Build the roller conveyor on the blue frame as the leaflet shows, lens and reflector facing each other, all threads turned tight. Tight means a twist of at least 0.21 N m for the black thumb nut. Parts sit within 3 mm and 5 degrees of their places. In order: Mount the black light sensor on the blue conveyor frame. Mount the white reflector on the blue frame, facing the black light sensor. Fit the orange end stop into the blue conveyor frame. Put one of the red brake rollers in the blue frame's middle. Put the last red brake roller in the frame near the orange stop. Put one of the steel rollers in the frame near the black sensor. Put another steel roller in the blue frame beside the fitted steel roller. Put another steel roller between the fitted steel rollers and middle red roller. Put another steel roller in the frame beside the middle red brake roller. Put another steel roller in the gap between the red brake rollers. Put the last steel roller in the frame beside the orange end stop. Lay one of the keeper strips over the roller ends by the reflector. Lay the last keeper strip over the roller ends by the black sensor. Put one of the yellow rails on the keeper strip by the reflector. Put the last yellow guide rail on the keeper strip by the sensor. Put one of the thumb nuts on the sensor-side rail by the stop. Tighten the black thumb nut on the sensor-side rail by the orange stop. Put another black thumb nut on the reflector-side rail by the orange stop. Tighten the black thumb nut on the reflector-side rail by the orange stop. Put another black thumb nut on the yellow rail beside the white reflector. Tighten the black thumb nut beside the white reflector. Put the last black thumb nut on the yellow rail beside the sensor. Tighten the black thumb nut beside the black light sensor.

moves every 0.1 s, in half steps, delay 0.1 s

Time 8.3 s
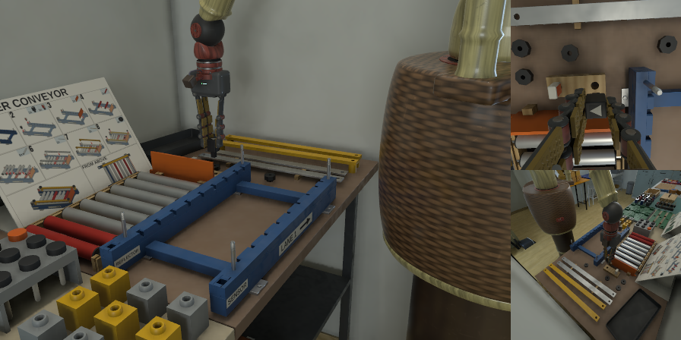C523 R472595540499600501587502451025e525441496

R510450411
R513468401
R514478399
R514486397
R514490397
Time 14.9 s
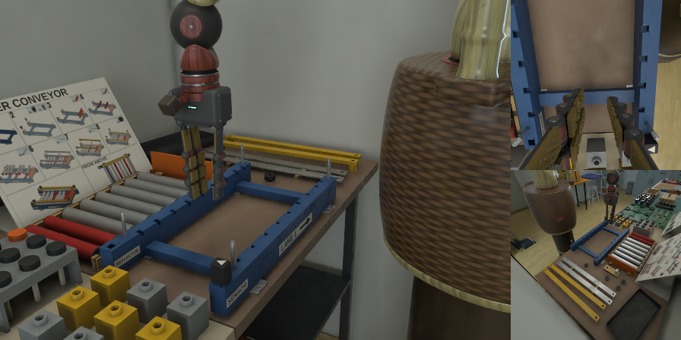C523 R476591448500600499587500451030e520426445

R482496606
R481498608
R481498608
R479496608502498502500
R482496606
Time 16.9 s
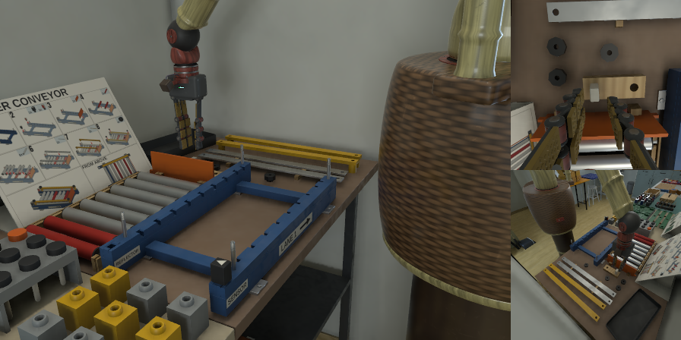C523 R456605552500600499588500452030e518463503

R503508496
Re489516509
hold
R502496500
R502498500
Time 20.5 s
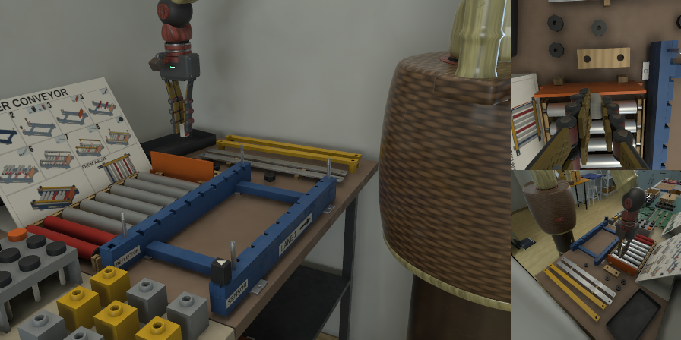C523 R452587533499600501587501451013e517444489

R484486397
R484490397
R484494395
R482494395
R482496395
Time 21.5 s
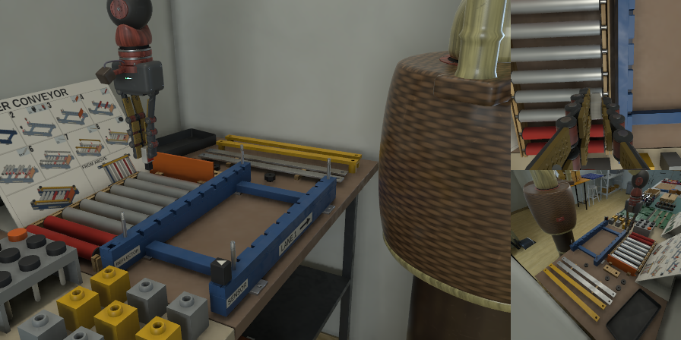C523 R441585475500600501587501451013e510436457

R482498395
R484498395
R484500397
R483506399
R486526411
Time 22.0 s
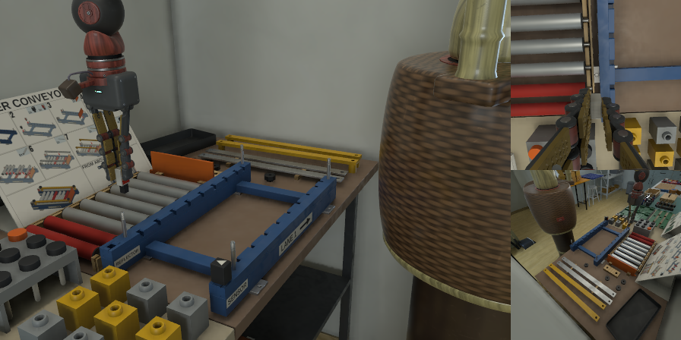C523 R436586447500600501587501451013e506438440

R490544428
R495556461
R499554490
R504542503
R504524503
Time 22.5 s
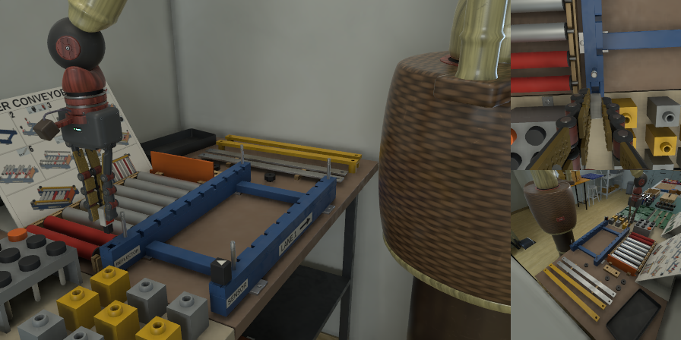C523 R433599434500600501587500451013e501449435

hold
R504498499
hold
hold
hold
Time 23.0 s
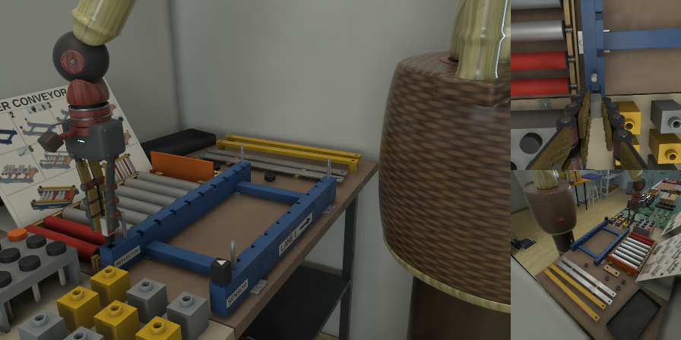C523 R433601434500600500587501451013e501450435

R502498500
hold
R504502501
R504506501
R504508499
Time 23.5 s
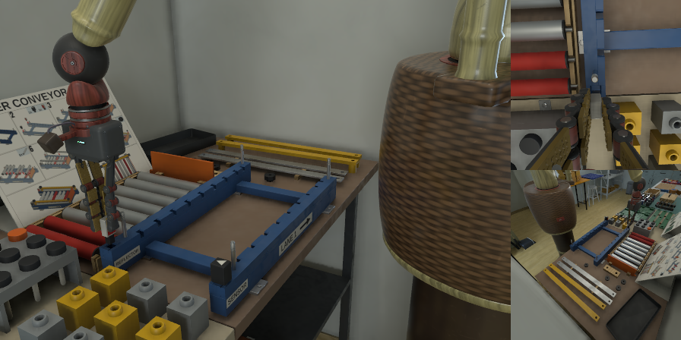C523 R433602434500600500587500451013e500451435

R502508498
R502506500
R502506500
R502506500
R504508499
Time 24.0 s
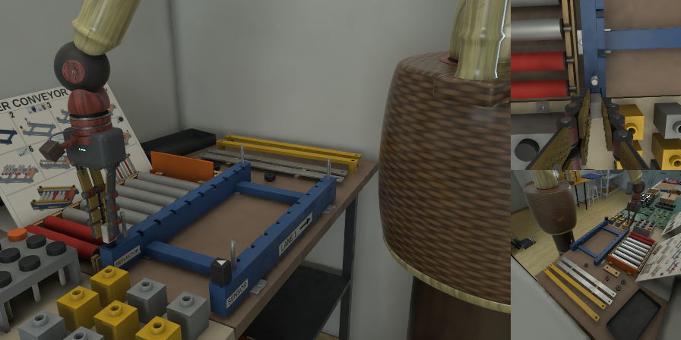C523 R433606434500600500587500451013e499454435

R504508499
R504504501
hold
hold
R504496499500500500510
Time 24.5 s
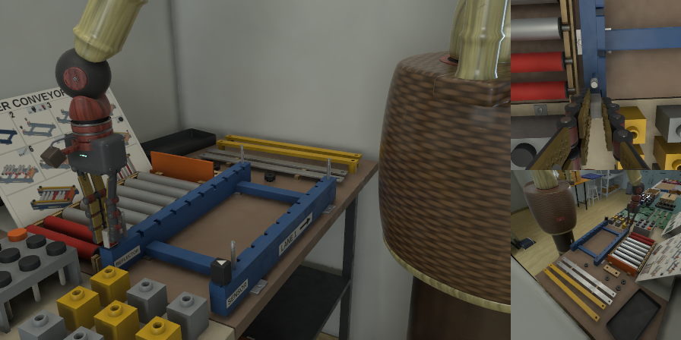C523 R433608434500600500587501451013e499455435

R502496498500500500508
hold
hold
R504496501
hold
hold
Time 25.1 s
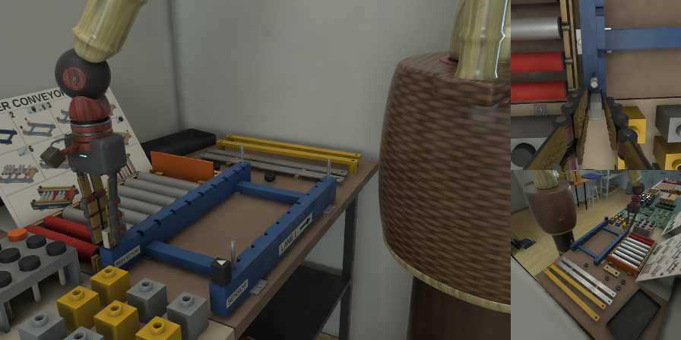C523 R433608434500600500587500451021e499455435

hold
R502480498
R502460500500498500503
R505440511500490500500
R508434527500480500500
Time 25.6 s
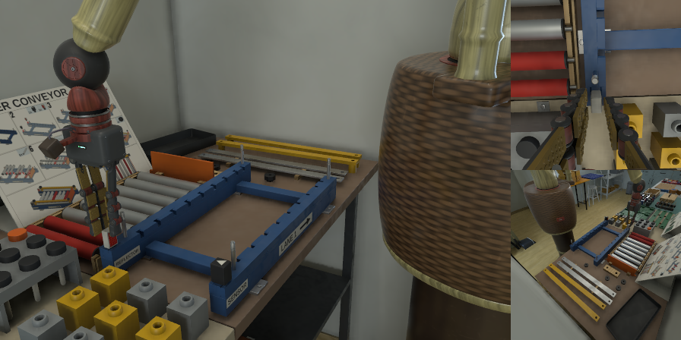C523 R433602434500600500588500453021e500452435

R513444556500470500500
R515460583500464500500
R517476597500462498500
R517484599500460498500
R519492597500460500500
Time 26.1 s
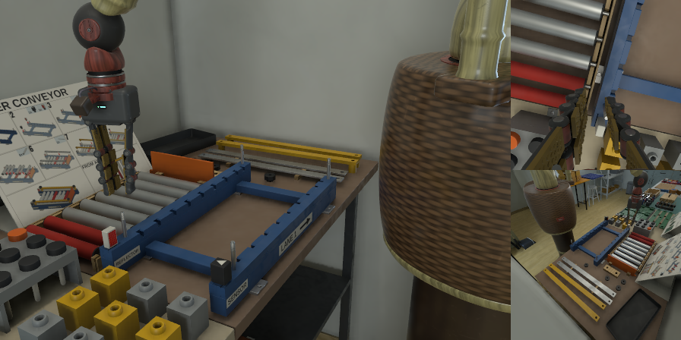C523 R436591454499600500598501482024e505442445

R519494595500460500500
R519494597502460500500
R519494599502460500500
R519494599502460500500
R519496597502460500500
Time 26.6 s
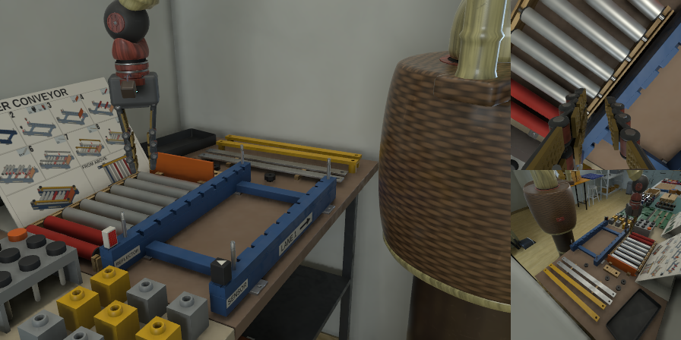C523 R441591484499600500597501524024e509442464

R519496597502460500500
R519496597502460500500
R517496599500460500500
R517496599500460498500
R519500599502460500500
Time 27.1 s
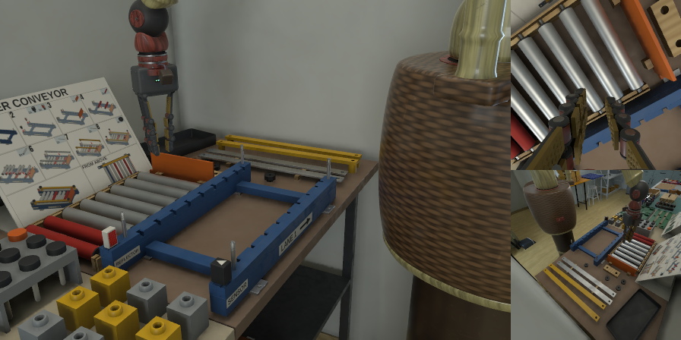C523 R445591512500600499581500559024e512445480

R519504597502460500500
R520512593502462500500
R516520587502464500500
R513532564502468500500
R509536542502474500500
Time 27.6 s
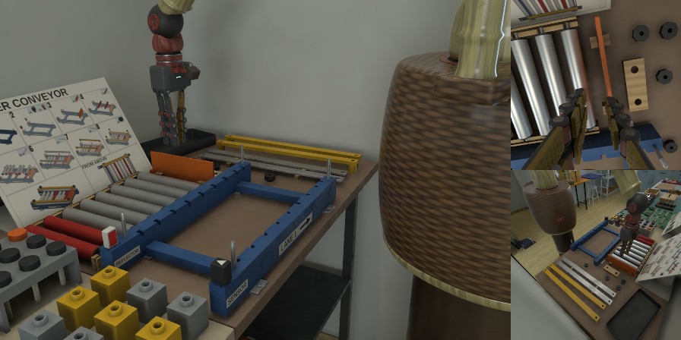C523 R450597536500600500555500583024e514455493

R506528519502484500500
R503518505502494502500
R502506498502498502500
hold
hold
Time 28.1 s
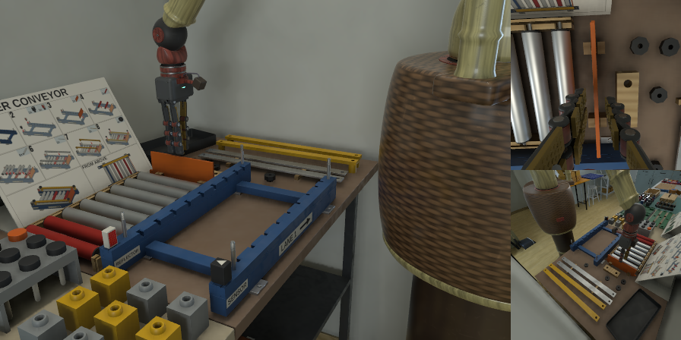C523 R450602538500600500548500587024e514459495

hold
R502510500
R502522500
R504532501
R502532500
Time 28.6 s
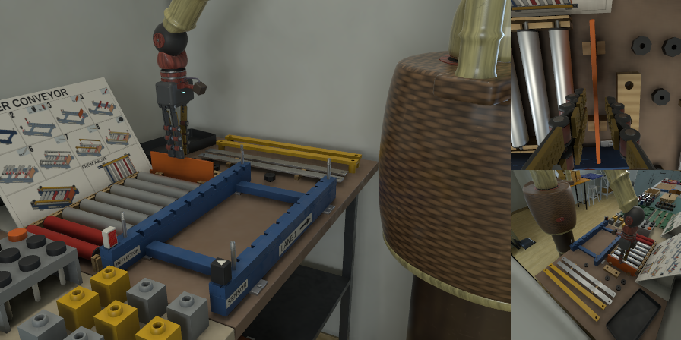C523 R450607539500600500549500587024e513463496

R504526499
R504514499
R504504501
hold
hold
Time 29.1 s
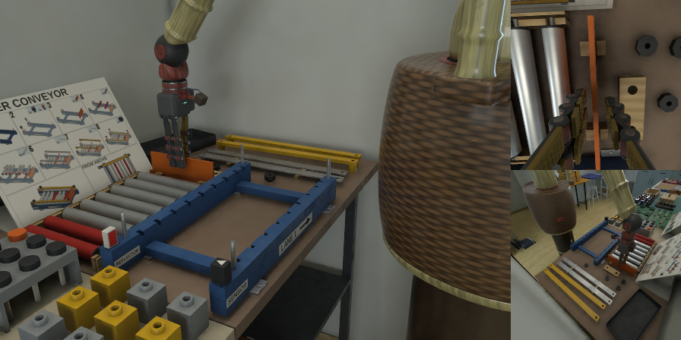C523 R450611539500600500549500587024e512467496

R502496498500500500476
hold
hold
hold
hold
hold
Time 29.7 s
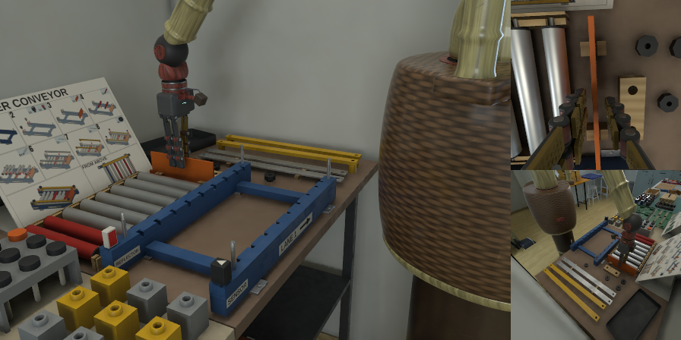C523 R450611539500600500549500587020e512467496

hold
hold
hold
hold
hold
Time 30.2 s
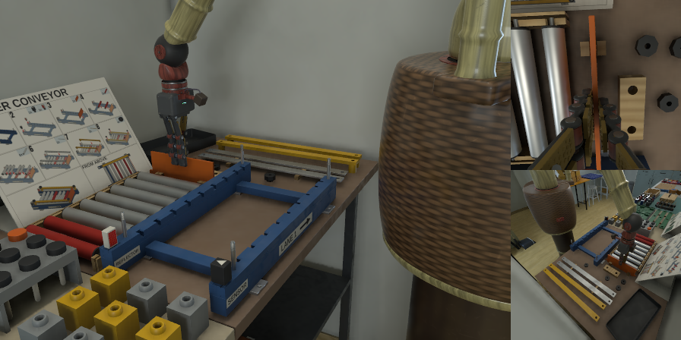C523 R450611539500600500549500587006e512467496

hold
hold
hold
R502482500
R504466501
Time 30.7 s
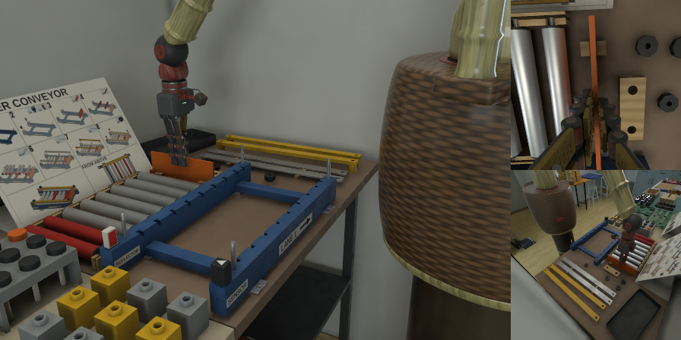C523 R450611539500600500549500587005e512466496

R508446497
R521434493
R540424487
R563426478
R580440473
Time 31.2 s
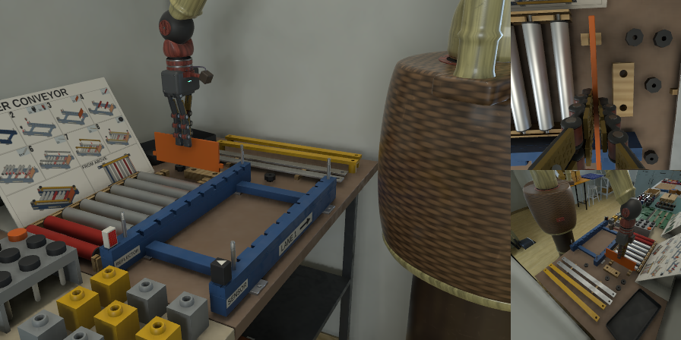C523 R458594536499600501549500587005e519448493

R591456470
R597472469
R599480469
R599488467
R599492467
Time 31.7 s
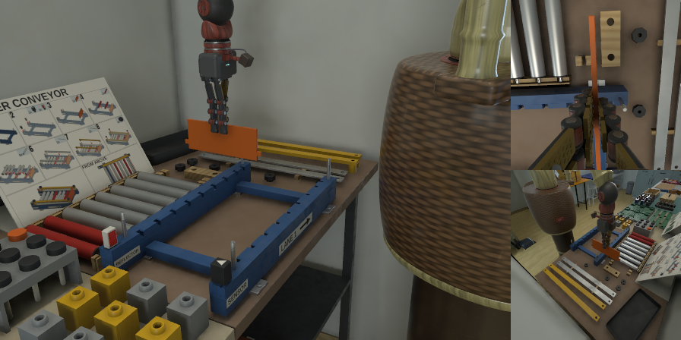C523 R481587529499600501549500587005e529433491

R601496467
R599500467
R595512468
R589524472
R565536479
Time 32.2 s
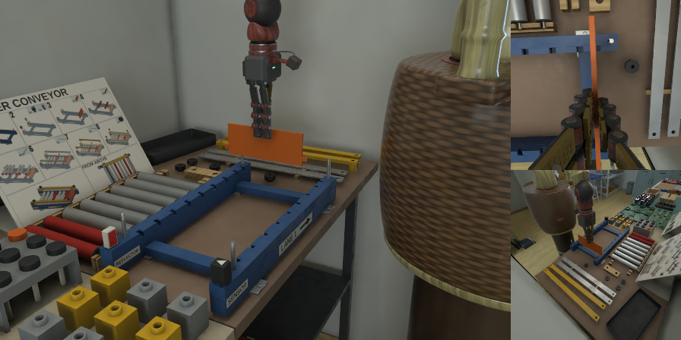C523 R509590519499600501549500587005e541425490

R538540487
R519534494
R506520499
R504508499
hold
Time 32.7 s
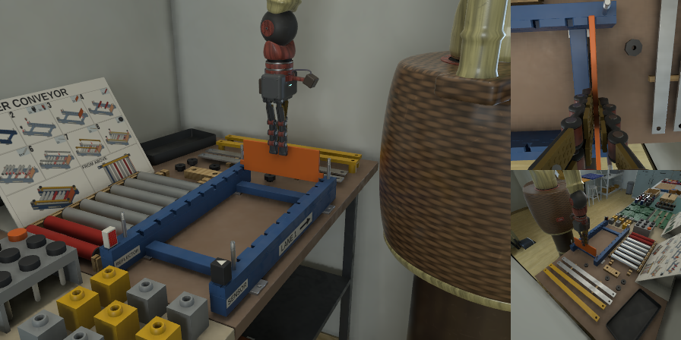C523 R514598518500600500549500587005e540430493

hold
hold
hold
hold
R500498498
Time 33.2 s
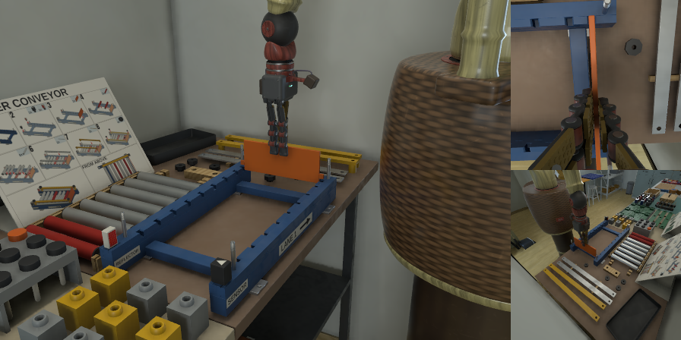C523 R514598518500600500549500587005e540430493

R500502498
R502506500
R504508501
R504508501
R502508498
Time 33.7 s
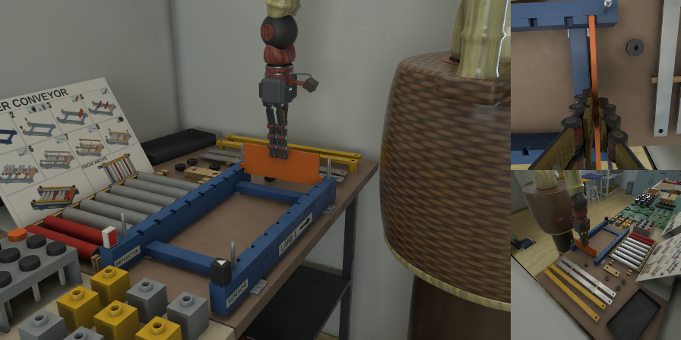C523 R514601518500600500549500587005e539432494

R502506498
R502504498
hold
hold
R504496501
hold
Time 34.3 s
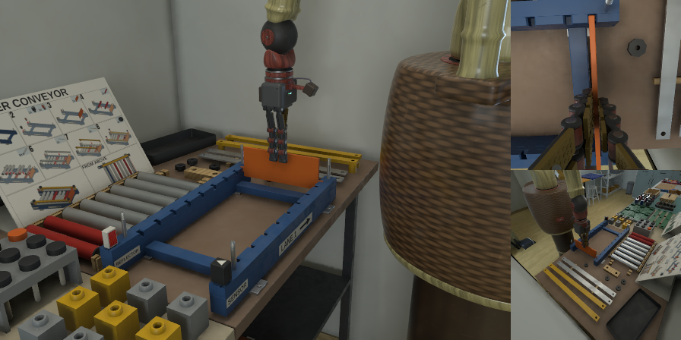C523 R514603517500600500549500587005e539434494

R502496500500500500510
hold
hold
hold
hold
hold
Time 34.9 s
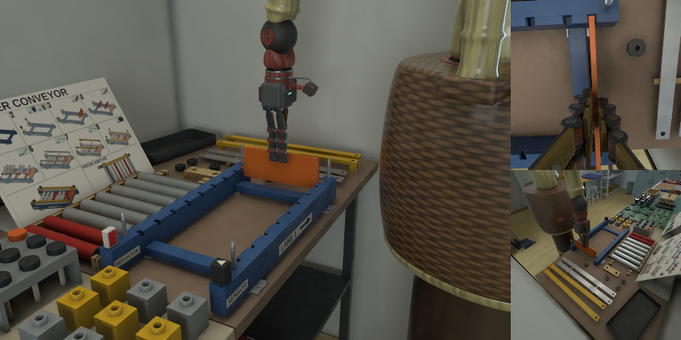C523 R514603518500600500549500587005e539434494

hold
hold
hold
hold
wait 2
R504480499
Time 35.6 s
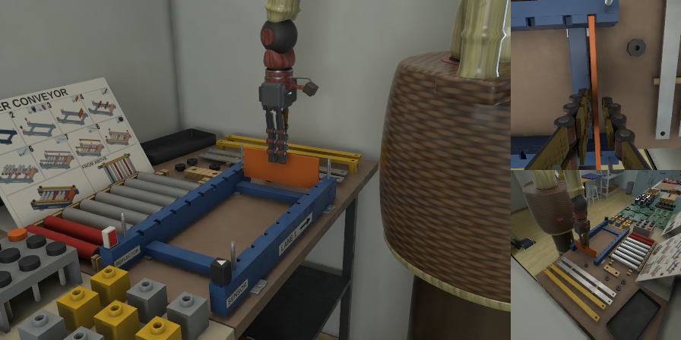C523 R514602518500600500549500587016e539434494

R502460498500500500518
R493444495
R480440485
R450458469500500500500
R421480455
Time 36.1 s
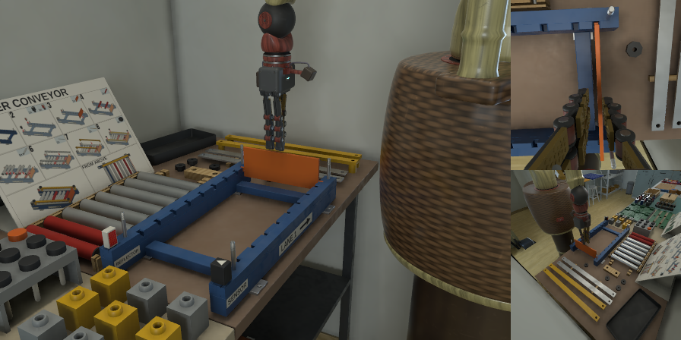C523 R510591515500600501549499587022e540425487

R410494447
R410498447
R412498448
R414496448
R412494448
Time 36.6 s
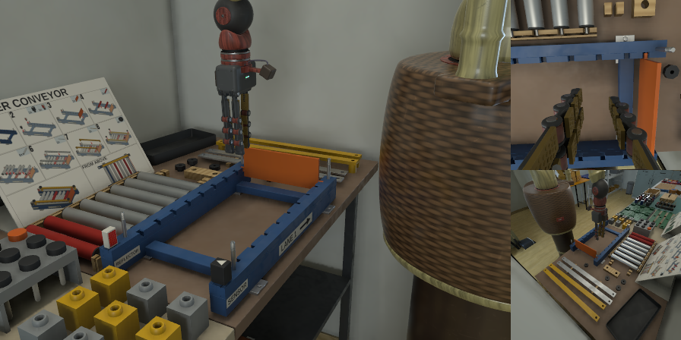C523 R485590501501600501549499587034e527428476

R412496448
R410498447
R412498448
R412496448
R412496448
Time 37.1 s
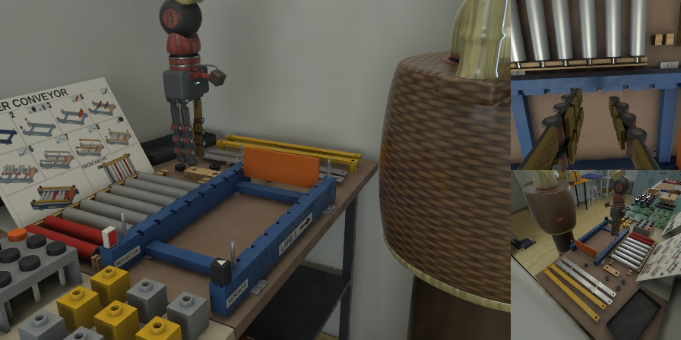C523 R460590487501600501549499587034e515435465

R412496448
R412498448
R412500448
R414502448
R414506448
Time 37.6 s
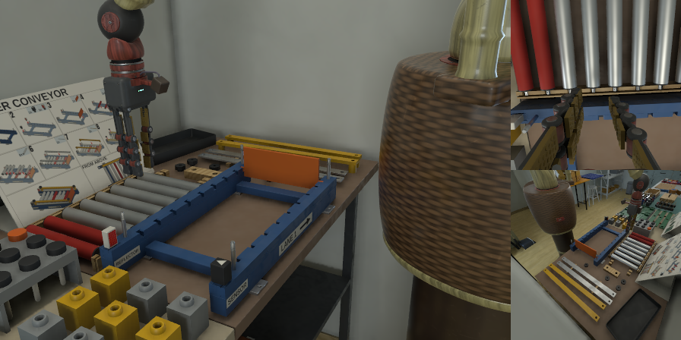C523 R437590473501600501549499587034e507443458

R414512448
R414520450
R418528453
R425542456
R437554461499500504500
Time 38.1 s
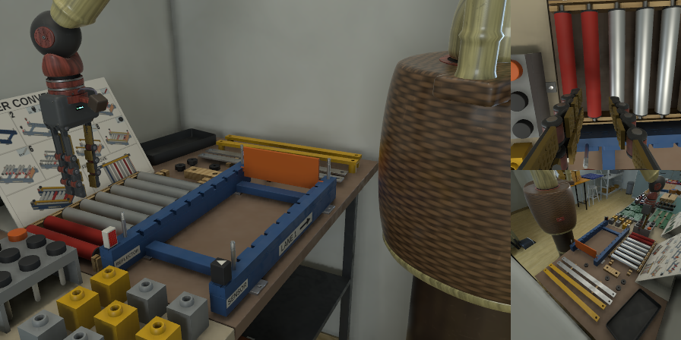C523 R413596459501600501549499587034e496461449

R459558474
R482552487
R496536497
R502520500
R504508501
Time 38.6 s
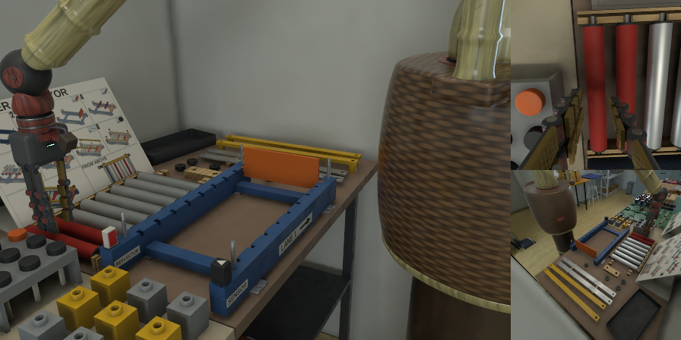C523 R402611453500600500549500587034e490483446

hold
hold
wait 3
R504494501
hold
R504494501
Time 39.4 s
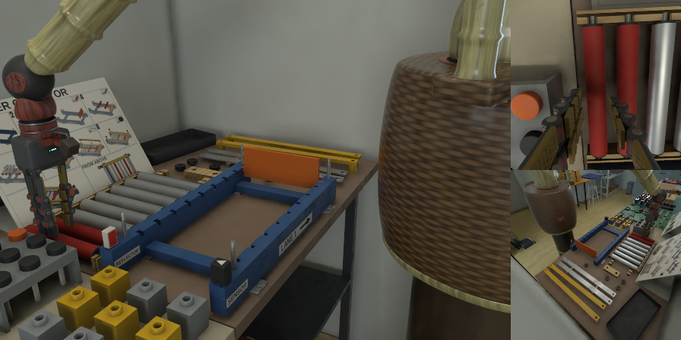C523 R402612453500600500549500587034e490483446

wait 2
R506506501
R506518501
R506528499e492546501
R504528499e490544501
R504524499
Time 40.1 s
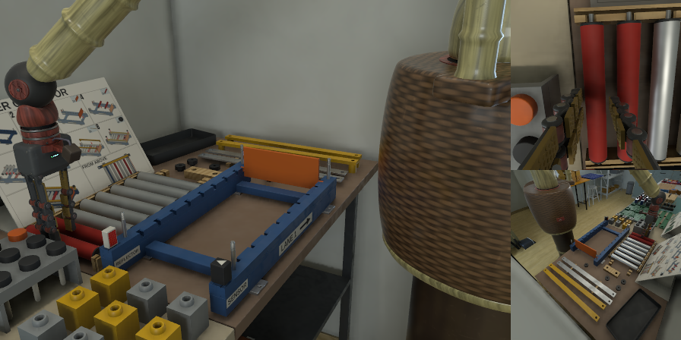C523 R402617453500600500549500587034e489487446

R504514501
hold
hold
R506496499500500500466
R504496499
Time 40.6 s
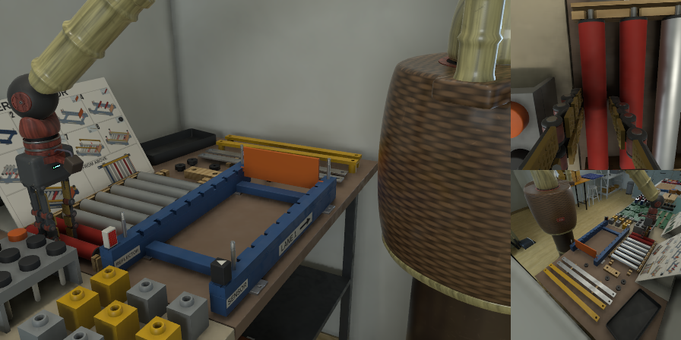C523 R402620454500600500549500587034e489489446

hold
hold
hold
hold
hold
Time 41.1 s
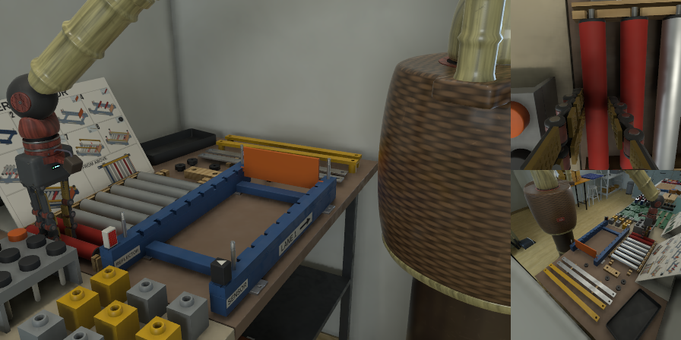C523 R402620453500600500549500587029e489490446

hold
hold
hold
R506482501
R506466501
